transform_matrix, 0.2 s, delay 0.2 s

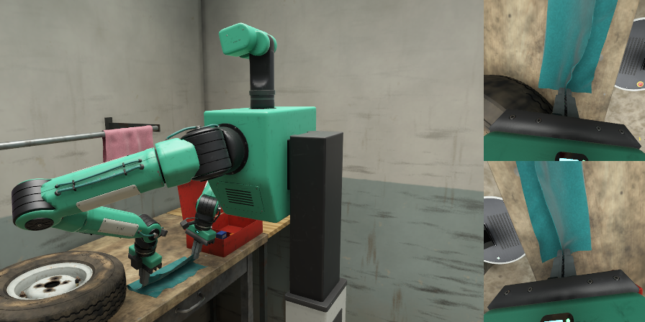R 404 -81 48, 26 9 -96, 96 -6 26, 2. L 422 164 49, 26 -12 -96, -96 4 -26, 2. Base. Camera -492 971 656, 53 -83 -17, -84 -54 -2
right matrix: 0.031 0.964 0.265 0.404 0.995 -0.056 0.088 -0.081 0.100 0.261 -0.960 0.048; gripper: 0.002
left matrix: -0.074 -0.963 0.257 0.422 -0.992 0.044 -0.119 0.164 0.103 -0.264 -0.959 0.049; gripper: 0.002
base: 0.000 0.000 0.000

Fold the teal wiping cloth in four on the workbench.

right matrix: 0.025 0.945 0.326 0.377 0.995 -0.056 0.086 -0.080 0.100 0.323 -0.941 0.030; gripper: 0.000
left matrix: -0.080 -0.943 0.324 0.395 -0.992 0.042 -0.123 0.165 0.102 -0.331 -0.938 0.031
